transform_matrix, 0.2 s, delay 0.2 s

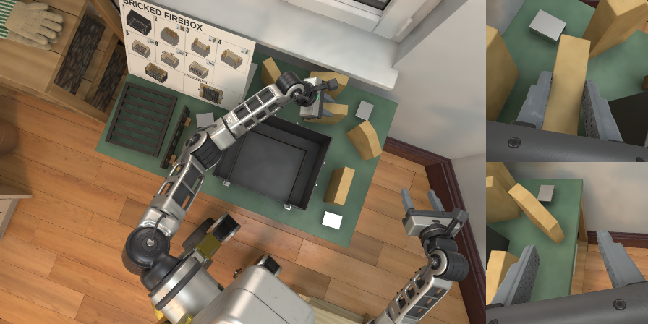R 610 -171 273, 57 48 -67, 64 -76 0, 60. L 660 157 152, 41 -54 -74, -79 -61 0, 32. Base. Camera 289 150 1184, 6 8 -100, 70 -71 -1
right matrix: 0.509 0.645 0.570 0.610 0.433 -0.764 0.478 -0.171 0.744 0.003 -0.668 0.273; gripper: 0.060
left matrix: 0.448 -0.794 0.411 0.660 -0.583 -0.608 -0.539 0.157 0.678 0.002 -0.735 0.152; gripper: 0.032
base: 0.000 0.000 0.000

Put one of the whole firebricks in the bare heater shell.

left matrix: 0.434 -0.803 0.410 0.651 -0.591 -0.596 -0.543 0.157 0.680 -0.007 -0.733 0.225; gripper: 0.000
